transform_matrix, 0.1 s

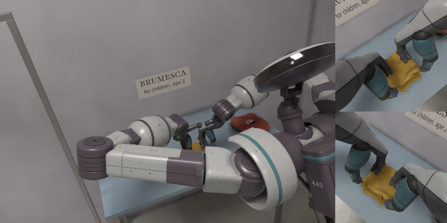R 567 62 103, -22 13 -97, 97 10 -21, 50, tips 21 23 153, 30 93 155, 6 93 154. L 576 169 104, -25 -7 -97, -94 27 22, 50, tips 21 -23 153, 30 -93 155, 6 -94 155. Base. Camera -385 609 1030, 80 -30 -53, -42 -90 -13
right matrix: -0.075 0.972 -0.222 0.567 0.986 0.105 0.128 0.062 0.147 -0.209 -0.967 0.103; gripper: 0.050; thumb: 0.021 0.023 0.153; index: 0.030 0.093 0.155; middle: 0.006 0.093 0.154
left matrix: -0.242 -0.937 -0.250 0.576 -0.961 0.268 -0.074 0.169 0.136 0.222 -0.965 0.104; gripper: 0.050; thumb: 0.021 -0.023 0.153; index: 0.030 -0.093 0.155; middle: 0.006 -0.094 0.155
base: 0.000 0.000 0.000

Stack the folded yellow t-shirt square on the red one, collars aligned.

right matrix: -0.056 0.975 -0.216 0.607 0.986 0.088 0.143 0.060 0.158 -0.205 -0.966 0.107
left matrix: -0.220 -0.945 -0.243 0.615 -0.965 0.247 -0.088 0.168 0.143 0.215 -0.966 0.107; thumb: 0.022 -0.023 0.153
